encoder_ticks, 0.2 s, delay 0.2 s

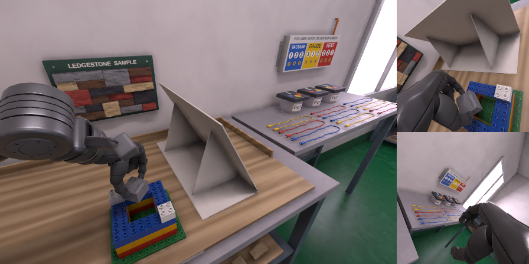R joints 148 70 -84 117 67 -97 55, 451 -372 360, 49 -18 -85, 80 -30 52, 50, tips 15 15 124, 24 80 126, 6 80 125, -10 40 66, -21 39 60. L joints 131 54 -95 124 86 -76 57, 450 159 143, 1 1 -100, -96 27 0, 23, tips 15 -20 124, 15 -72 125, 6 -45 63, -10 -43 56, -22 -41 51. Torso joints 178. Base. Camera 175 3 426, 88 4 -48, 4 -100 -1
3735,2844,1098,3374,2805,946,2672,50,15,15,124,24,80,126,6,80,125,-10,40,66,-21,39,60,3543,2666,964,3463,3022,1188,2702,23,15,-20,124,15,-72,125,6,-45,63,-10,-43,56,-22,-41,51,178,0,0,2048

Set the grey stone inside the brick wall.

3736,2843,1099,3373,2806,945,2672,50,15,15,124,24,80,126,6,81,126,-10,41,66,-21,39,60,3544,2670,965,3482,3025,1200,2703,8,16,-30,123,16,-61,123,6,-45,63,-10,-43,56,-22,-41,51,177,0,0,2048
